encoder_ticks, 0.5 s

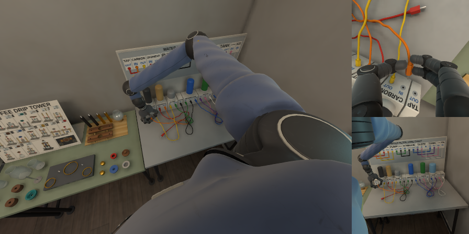R joints 87 30 -118 97 -73 -12 67, 733 -228 97, 2 -23 -97, -2 97 -23, 6, tips 0 -18 159, 15 8 161, -15 14 160. Torso joints 875. Base. Head -34 52. Camera 120 -48 904, 51 -35 -79, -57 -82 0
3041,2384,704,3147,1218,1912,2806,6,0,-18,159,15,8,161,-15,14,160,875,0,0,2048,1656,2636

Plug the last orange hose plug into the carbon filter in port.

3001,2291,695,2914,1192,1989,2869,0,0,-3,151,15,-6,153,-15,1,153,876,0,0,2048,1656,2636
